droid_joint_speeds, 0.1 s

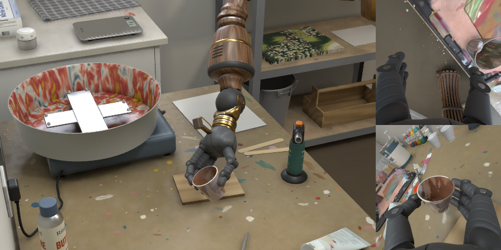R joints -46 81 106 -75 -19 -91, 499 -493 86, 89 13 -44, -10 -88 -47, 53, tips 0 -38 145, 23 33 147, 0 33 146, -23 31 146. L joints 53 0 62 0 -115 90, 699 237 175, 0 0 -100, 0 -100 0, 126, tips 0 76 145, 23 -74 147, 0 -74 147, -23 -74 147. Torso joints 734. Camera 1559 -46 924, -78 -37 -51, -42 91 -1

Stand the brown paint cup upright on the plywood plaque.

[-0.53, -0.08, 0.26, 0.33, -1.14, -0.98, 0.69, 0.000, 0.000, 0.000, 0.000, 0.000, 0.000, 0.000, 0.000, 0.000, 0.000, 0.000, 0.000, 0.02, 0.01, -0.05, 0.01, 0.02, 0.00, 0.00, 0.000, 0.000, 0.000, 0.000, 0.000, 0.000, 0.000, 0.000, 0.000, 0.000, 0.000, 0.000, -0.001]
